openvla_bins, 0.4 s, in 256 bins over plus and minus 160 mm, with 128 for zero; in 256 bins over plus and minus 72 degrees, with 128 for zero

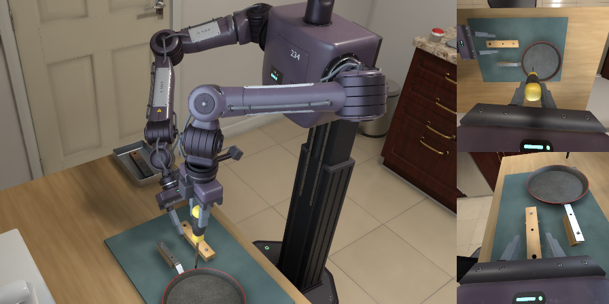R -110 211 1356, 38 92 -5, -81 31 -50, 52. L -65 143 1061, -7 80 60, 51 54 -67, 29. Base. Camera 1042, 7 -80 -60

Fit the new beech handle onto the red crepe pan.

137 152 127 128 127 128 29 128 128 128 128 128 128 1 128 128 128
